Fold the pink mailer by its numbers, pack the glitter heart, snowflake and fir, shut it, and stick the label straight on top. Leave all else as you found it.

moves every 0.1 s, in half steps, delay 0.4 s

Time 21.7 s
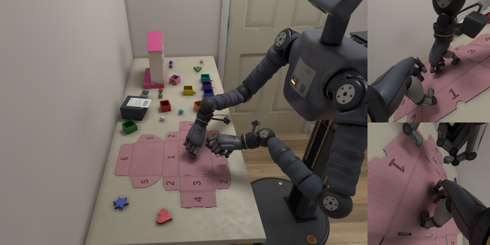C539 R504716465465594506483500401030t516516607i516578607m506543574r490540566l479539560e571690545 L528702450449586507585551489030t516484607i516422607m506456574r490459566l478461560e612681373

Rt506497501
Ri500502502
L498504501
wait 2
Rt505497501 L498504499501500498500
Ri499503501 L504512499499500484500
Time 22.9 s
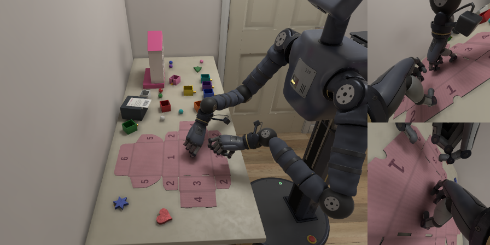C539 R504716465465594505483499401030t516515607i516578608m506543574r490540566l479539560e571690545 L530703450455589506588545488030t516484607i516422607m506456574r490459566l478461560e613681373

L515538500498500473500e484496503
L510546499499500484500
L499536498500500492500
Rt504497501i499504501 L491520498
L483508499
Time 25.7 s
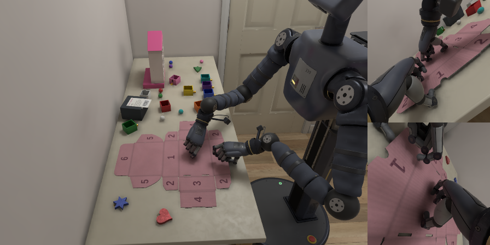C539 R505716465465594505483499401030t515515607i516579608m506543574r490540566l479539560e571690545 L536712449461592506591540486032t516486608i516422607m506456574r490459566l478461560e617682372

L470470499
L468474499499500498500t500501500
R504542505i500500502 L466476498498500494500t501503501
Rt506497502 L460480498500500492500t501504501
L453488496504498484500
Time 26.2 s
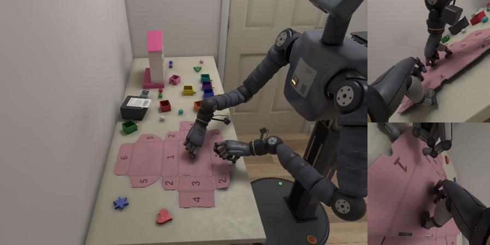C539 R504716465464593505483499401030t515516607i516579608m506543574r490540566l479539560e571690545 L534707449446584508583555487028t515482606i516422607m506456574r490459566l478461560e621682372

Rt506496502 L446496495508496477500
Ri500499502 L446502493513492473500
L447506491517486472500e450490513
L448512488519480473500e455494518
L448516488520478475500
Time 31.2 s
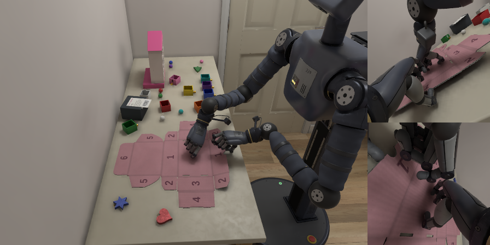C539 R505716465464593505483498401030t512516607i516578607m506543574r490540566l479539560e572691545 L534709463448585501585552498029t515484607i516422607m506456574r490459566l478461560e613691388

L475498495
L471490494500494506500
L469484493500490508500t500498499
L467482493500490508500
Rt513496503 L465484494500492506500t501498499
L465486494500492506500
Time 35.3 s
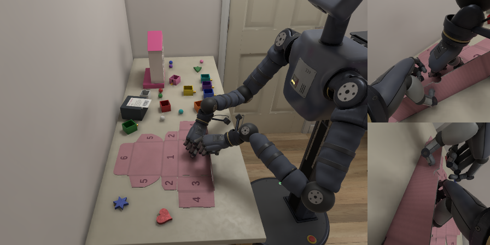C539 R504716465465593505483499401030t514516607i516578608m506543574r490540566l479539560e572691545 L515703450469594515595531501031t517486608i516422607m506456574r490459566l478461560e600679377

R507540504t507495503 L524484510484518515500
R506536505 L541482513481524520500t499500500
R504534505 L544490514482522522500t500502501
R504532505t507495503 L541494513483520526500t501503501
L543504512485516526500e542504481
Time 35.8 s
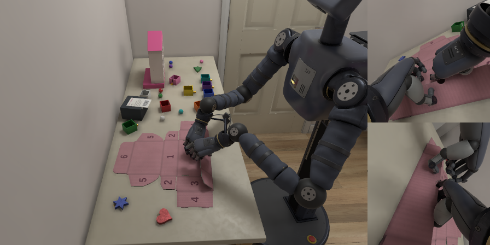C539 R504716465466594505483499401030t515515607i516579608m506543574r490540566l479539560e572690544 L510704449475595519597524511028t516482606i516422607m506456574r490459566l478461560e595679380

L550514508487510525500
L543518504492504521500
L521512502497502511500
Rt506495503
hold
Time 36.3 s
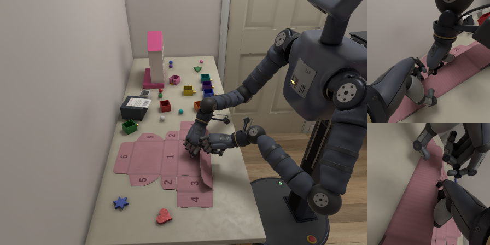C539 R504716465466594506483500401030t515515607i516579608m506543574r490540566l479539560e571690544 L522702452456589510588545489030t516485607i516422607m506456574r490459566l478461560e604680374

Ri500503501
R504534505501500496500 L498502499
R502532506498500488500
R500532506499500482500
R499532504499500482500
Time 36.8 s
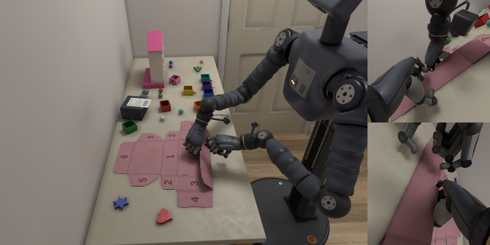C539 R504716465466594506483500401030t515515607i516579608m506543574r490540566l479539560e571690544 L526704452449586509584552486030t516485607i516422607m506456574r490459566l478461560e611682374

R499532504499502482500
R500532506498502480500t505496503i499502502
R500532506499500484500
hold
hold
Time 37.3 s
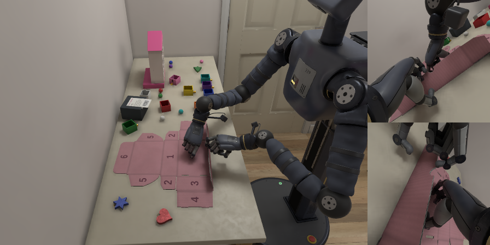C539 R504716465476597504484500401031t515515607i516579607m506543574r490540566l479539560e569689543 L527704452449586509585552486030t516485607i516422607m506456574r490459566l478461560e611682374

L496492499i500499501
Rt504497503 L494480495499500498500
L490470474495506491500
L487468450490512482500
L485478438489518476500
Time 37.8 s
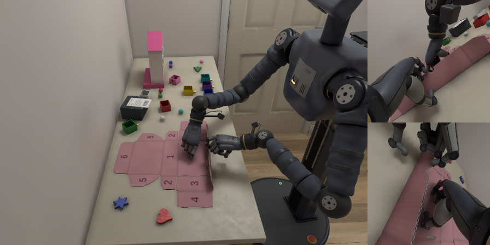C539 R504716465483599503484500401031t515515607i516579607m506543574r490540566l479539560e567688542 L527703452449586509585552486030t516485607i516422607m506456574r490459566l478461560e612682373

Ri500501502 L485494438490520474500
Rt503497503 L492510440489520472500e490420445
L502522443489520472500
L512536442489520472500
L523550445490520474500
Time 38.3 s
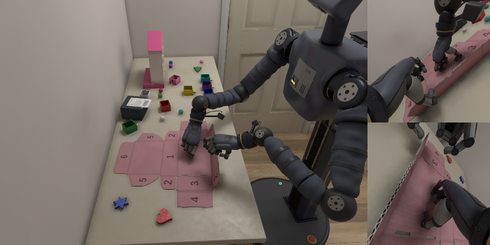C539 R504716465483599503484500401031t515515607i516579607m506543574r490540566l479539560e567688542 L525697441461592507588539474031t516485607i516421608m506456574r490459566l478461560e607671364

L525558453492516480500
Rt502497503 L523556464493510485500
L513536479
Ri499501503 L504516493499502496500
Rt502498503
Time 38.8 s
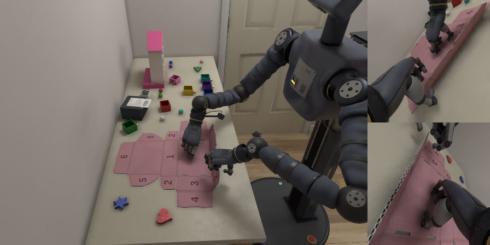C539 R504716465483599503484500401031t515515607i516579607m506543574r490540566l479539560e567688542 L529705426485599501588514455031t516485607i516421608m506456574r490459566l478461560e608654353

hold
L491502498
Rt501498502 L472504496500504500500
L450504494499510498500
L442494495499516496500
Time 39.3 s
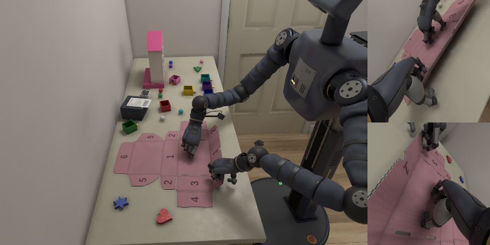C539 R504716465483599502484500401031t515515607i516579608m506543574r490540566l479539560e567688542 L532711422490599500587509452031t516485607i516421608m506456574r490459566l478461560e610652351

L441482499499520496500
L442478507497524497500
Rt501499502 L444482517496526495500
L452488527496530495500t499499500
Ri499501502 L462490539498534494500
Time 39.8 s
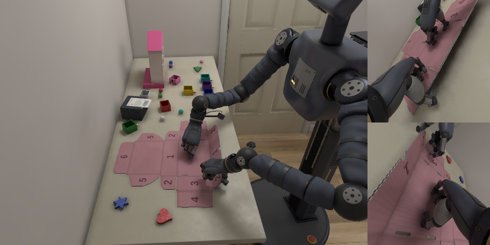C539 R504716465483599502483499401031t515515607i516579608m506543574r490540566l479539560e567688542 L523710421491600500583507445031t516485607i516421608m506456574r490459566l478461560e604651352

L475490547498538492500
L486490550500538492500t499499499e449492530
L501494552501536489500
L511498551501536489500
L521502550500534487500
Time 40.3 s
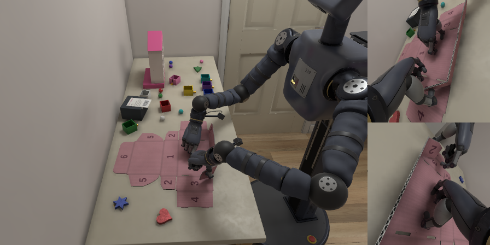C539 R504716465483599502483499401031t515515607i516579608m506543574r490540566l479539560e567688542 L512706428495600499565502424031t516485608i516421608m506456574r490459566l478461560e590648358

Ri500500502 L528504546498532488500
L535510540498530488500t501500500
L541518538498530488500
L542524529498530486500
L537522520498524488500t501500500
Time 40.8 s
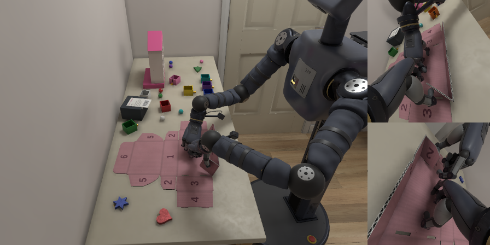C539 R504716465483599502483499401031t515516607i516579607m506543574r490540566l479539560e567688542 L516704442505600499536497407030t515484607i516422608m506456574r490459566l478461560e579648366

L504506501499504496500
Ri500499502 L468490485502482506500
L450484471503472511500t501500500e511484480
L450488467502470512500
L455492461501470510500
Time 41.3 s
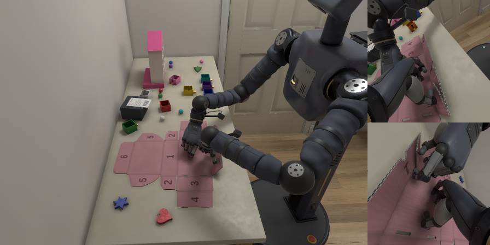C539 R504716465483599502483499401031t515516607i516579607m506543574r490540566l479539560e567688542 L527708449513599495512493401030t515484607i516421608m506456574r490459566l478461560e575651372

Rt501499502 L463496459501470510500
R501532504503500497500 L466502456499468511500i499500499
Ri500499502 L475506458499470511500
L484508455500470508500
L491510457500472508500
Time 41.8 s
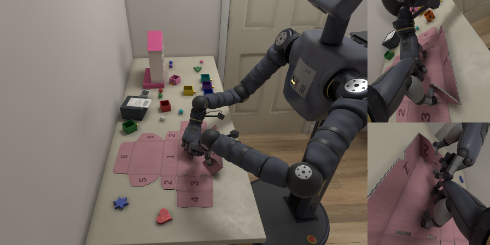C539 R504716465483599502483499401031t515515607i516579607m506543574r490540566l479539560e567688542 L516704441505600499537497407030t516484607i517422608m506456574r490459566l478461560e578648367

L494508473499482504500t499500500
hold
Rt501500502
L496504501500500500500
hold
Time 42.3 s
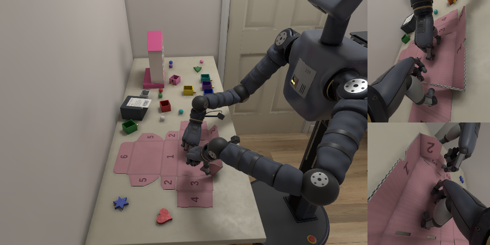C539 R504716465484599502483500401031t515515607i516579607m506543574r490540566l479539560e567688542 L511705430496600499560502420030t516484607i516422607m506456574r490459566l478461560e585647361

hold
L479482485498492501500
L460464472495482504500
Ri500499502 L446470466494472506500
Rt500501502 L443492469492466507500
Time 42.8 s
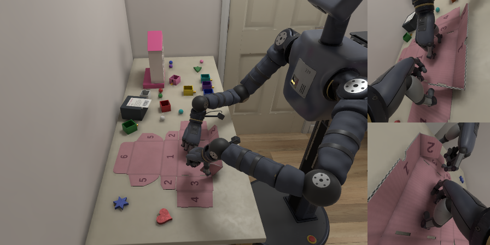C539 R504716465484599502483500401031t515515607i516579607m506543574r490540566l479539560e567688542 L511705430496600499561502421030t516484607i516422607m506456574r490459566l478461560e586647360

L441508470490464507500
L439514470490464507500
L439518472490464507500e474508525
L439522472490462507500e473508527
L439526472488464510500
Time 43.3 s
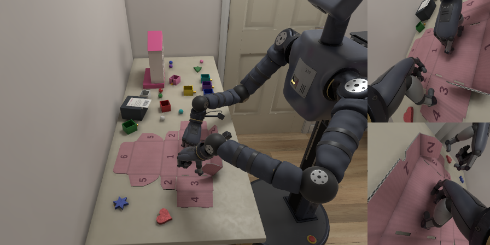C539 R504716465484599502483500401031t514515607i516579607m506543574r490540566l479539560e567688542 L500700423492599492577501436030t516484607i516422607m506456574r490459566l478461560e584645361

L439530472488464510500
L439536472490464507500
L437542473490464507500
L442550476492472507500
L452552481493480504500
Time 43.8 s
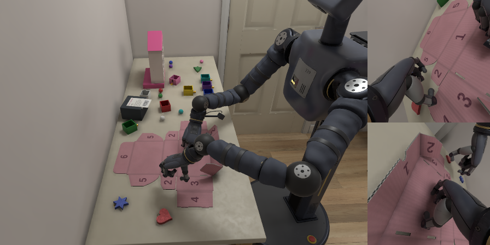C539 R504716465484599502483499401031t514515607i516579607m506543574r490540566l479539560e567688542 L485705415489597480594503465030t516484607i516422607m506456574r490459566l478461560e577648368

Rt501502502 L470542492
L488528508
L496514514502500501500
L497504518508500500500
L497498511520502498500t502501500
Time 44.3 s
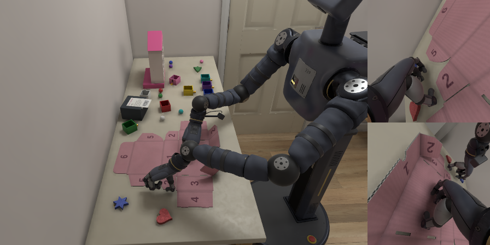C539 R504716465484599502483499401031t514515607i516579607m506543574r490540566l479539560e567688542 L471715409491595470599507490030t516484607i516422607m506456574r490459566l478461560e569654382

L496492507532502496500
Rt500502502 L497490505539502497500t504501500
L498488507541504496500t505501500e512492478
L497484509539504497500e509490481
L496476514537502497500t507501500
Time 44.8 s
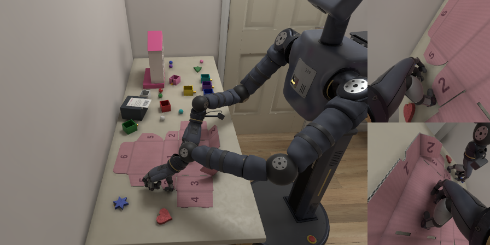C539 R504716465484599502483500401031t514515607i516579607m506543574r490540566l479539560e567688542 L471716412491597480599507490030t513484607i516422607m506456574r490459566l478461560e568656384

Rt500503502 L496472520534502500500
L495472526530502501500t508502500
L496474535532504501500t508502500
L496480541532504503500t508502500
L496492549528502504500t508502500
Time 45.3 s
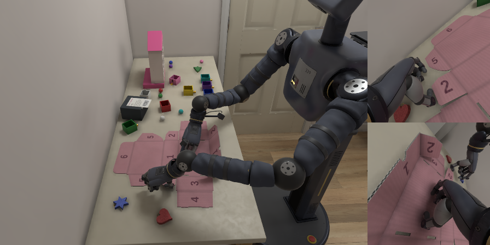C539 R504716465484599503483500401031t514515607i516578607m506543574r490540566l479539560e567688542 L471710414494599513599507491030t513484607i516422607m506456574r490459566l478461560e571654378

Rt501503501 L498502555522502504500
L498512561512506507500
Rt501503501 L498522561502508508500
L496520562500508506500t500502500
L497518557497508503500t499501500
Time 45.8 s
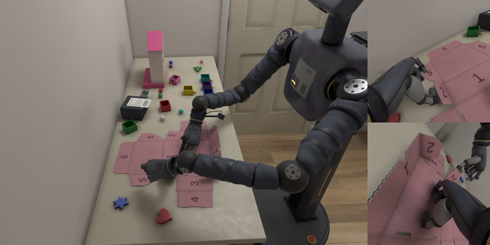C539 R504716465483599502483499402031t514515607i516579608m506543574r490540566l479539560e567688542 L471701423492592539599513491029t520484607i516422607m506456574r490459566l478461560e573655377

L495530554494508502500t498501500
L496540547494508500500t497500500
Rt501502502 L496548537493508496500t496500500e483504532
L497546524494508495500t496500500e485502527
L495504497500500500500t496500499
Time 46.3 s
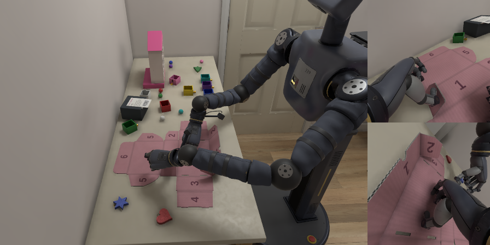C539 R504717465484599502483499401030t514516607i516579607m506543574r490540566l479539560e567688542 L471705439491591541597517484031t521486607i516422607m506456574r490459566l478461560e572659382

L496460468506492505500
L497450440509488503500t498499499
L496462424510488499500t500499500
L496482418504488493500t501500500
L495494422499490490500
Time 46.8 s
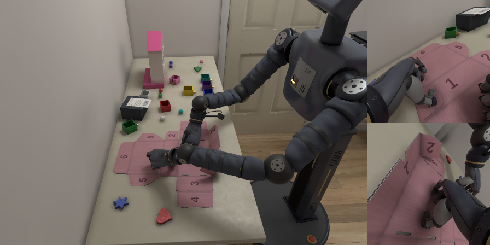C539 R504717465484599502483499401030t514516607i516579607m506543574r490540566l479539560e567688542 L471711444493592538597516479031t515485607i516422607m506456574r490459566l478461560e569661388

Rt501501502 L496500451498494492500t501500500
hold
L496504499
hold
hold
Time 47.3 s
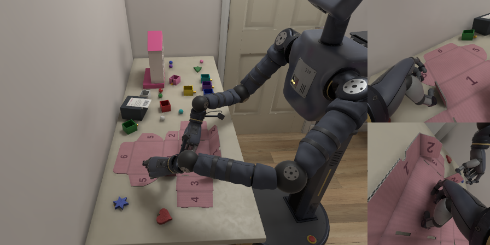C539 R504717465484599502483499401030t514516607i516579607m506543574r490540566l479539560e567688542 L471703425492591541599513490030t515485607i516422607m506456574r490459566l478461560e574657378

hold
L506482505494508502500
Ri500499503 L516462512489518505500
L524466516486526508500
L525486520484530509500e507484481
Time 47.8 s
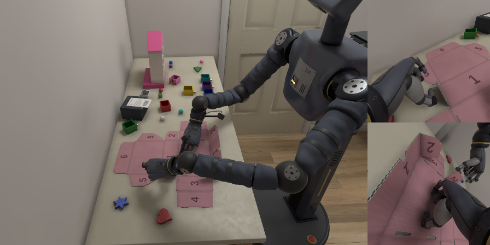C539 R504717465484599502483499401030t514516607i516578607m506543574r490540566l479539560e567688542 L471703424492591540599513490030t516484607i516422607m506456574r490459566l478461560e574657377

L523496522483530512500e506490486
Rt501501502 L523500522483530512500
Ri500500502 L526504523482532510500
L523506522482532510500
L522506523483532512500
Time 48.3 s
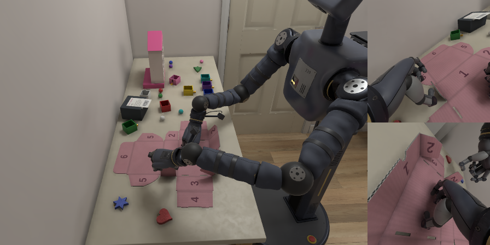C539 R504716465483599502483499401030t514516607i516578608m506543574r490540566l479539560e567688542 L477696428492595531594518469030t516484607i516422607m506456574r490459566l478461560e575653373

R502528506 L523510522482532510500
R502512506 L523512522482530510500
R502494506 L524512524483530512500
R501478504 L526512523481532512500
R502460506t501499500 L528512525481532512500
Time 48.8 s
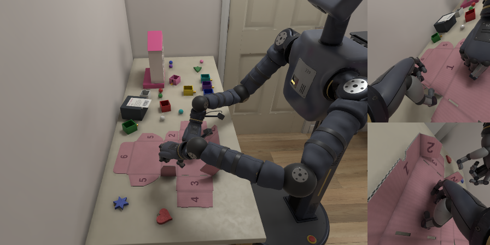C539 R504716465484599502483499401030t514516607i516578607m506543574r490540566l479539560e567688542 L484697434488598517578520441030t516484607i516422607m506456574r490459566l478461560e577653371

R505446515500502500500t501499499i500500499 L530514524483532512500
R509440531498506501500t501499498i500500498 L530518524482530510500
R516442545498512499500 L531522526482530510500
R526446557498520499500 L531524528483532512500
R532454565496528499500 L533530528483532512500e497500503
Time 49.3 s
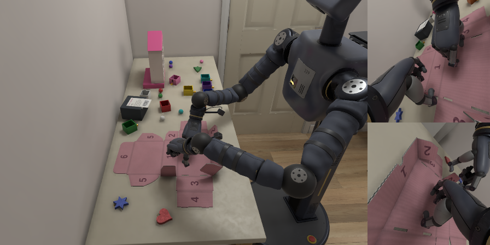C539 R505711466485599503483501401029t515516609i516578609m506543574r490540566l479539560e565687543 L491700439480598504555515418030t516484607i516422607m506456574r490459566l478461560e577653371

R537464566496532499500 L533538528483530512500
R537476560495534497500e545518532 L528548523488522508500
R535486552495534497500 L522554516493512504500
R534498544495534497500 L511542507496504501500
R534506536498534499500 L503528503
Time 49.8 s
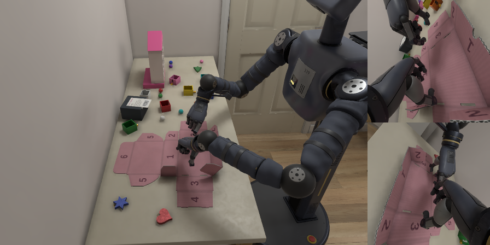C539 R511696480485599503466498406030t516516607i516578608m506543574r490540566l479539560e569687552 L499707446470595495528504404030t516484607i516422607m506456574r490459566l478461560e577654371

R534514529498536499500 L500520500500500500500
R532522524495536497500 L500522500
R530534516493534498500 L500530500
R526544509495534497500 L500536500i500500501
R523556499496534499500 L499538498
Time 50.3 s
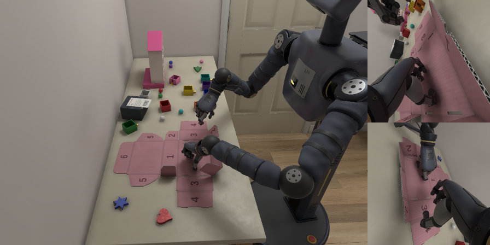C539 R521694492487599503438494422030t516516607i516578608m506543574r490540566l479539560e582692559 L503716449466594493520500402030t516484607i516422607m506456574r490459566l478461560e577657374

R516566491498532499500
R503566482498524499500 Lt501501501
R487554479498512499500 Li500500502
R470522490499498498500
R455488503501486498500 Lt502502501
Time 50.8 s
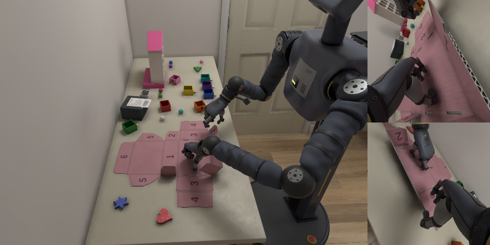C539 R530705495489599501416491446030t516516607i516578608m506543574r490540566l479539560e601697559 L503716448465593493520500402030t515484607i516422607m506456574r490459566l478461560e578658374

R447474504503480495500
R444478496503476495500
R443484486503474495500t499500500
R447486476503472495500 Li500499502
R458488465502468493500
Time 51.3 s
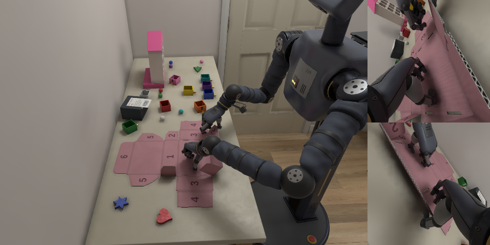C539 R525710493490600500415492448030t516516607i516578608m506543574r490540566l479539560e603698555 L503716449465594493520500402030t515484607i516422607m506456574r490459566l478461560e577658374

R468490457502466493500
R482492453502466493500 Lt502501501i499498502
R491494450502466491500
R503496449498466488500
R512498450498466488500
